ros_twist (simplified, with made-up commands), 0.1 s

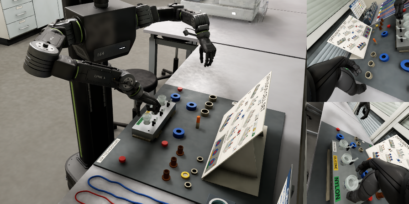R 429 -42 898, 0 1 -100, 34 94 0, 56, tips 13 5 104, 20 73 105, 5 73 105, -8 34 55, -18 33 50. L 362 369 980, 0 0 -100, -97 26 0, 28, tips 12 -19 104, 20 -59 105, 5 -60 105, -9 -34 55, -18 -32 50. Base. Camera 1211 -694 1602, -63 55 -54, 65 76 3

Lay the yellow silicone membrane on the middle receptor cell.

right_twist: {linear: {x: 0.146, y: -0.027, z: 0.045}, angular: {x: 0.00, y: 0.01, z: -0.30}}
right_gripper: {position: 0.055}
right_thumb: {thumb_x: 0.000, thumb_y: 0.000, thumb_z: 0.000}
right_index: {index_x: 0.000, index_y: 0.000, index_z: 0.000}
right_middle: {middle_x: 0.000, middle_y: 0.000, middle_z: 0.000}
right_ring: {ring_x: 0.000, ring_y: 0.000, ring_z: 0.000}
right_little: {little_x: 0.000, little_y: 0.000, little_z: 0.000}
left_twist: {linear: {x: 0.000, y: 0.000, z: 0.000}, angular: {x: 0.00, y: 0.00, z: 0.00}}
left_gripper: {position: 0.028}
left_thumb: {thumb_x: 0.000, thumb_y: 0.000, thumb_z: 0.000}
left_index: {index_x: 0.000, index_y: 0.000, index_z: 0.000}
left_middle: {middle_x: 0.000, middle_y: 0.000, middle_z: 0.000}
left_ring: {ring_x: 0.000, ring_y: 0.000, ring_z: 0.000}
left_little: {little_x: 0.000, little_y: 0.000, little_z: 0.000}
cmd_vel: {linear: {x: 0.000, y: 0.000}, angular: {z: 0.00}}
